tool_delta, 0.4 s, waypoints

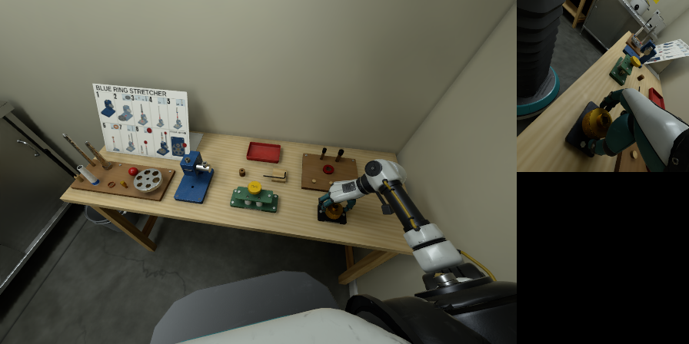R 277 692 366, 1 100 1, -100 1 8, 65, tips 15 7 124, 24 87 125, 7 87 125, -10 40 66, -21 39 59. Base. Camera 1543, 0 79 61, 100 0 0

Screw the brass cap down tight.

R499502499498501451501t500500500i500500500m500500500r500500500l500500500 B500500500
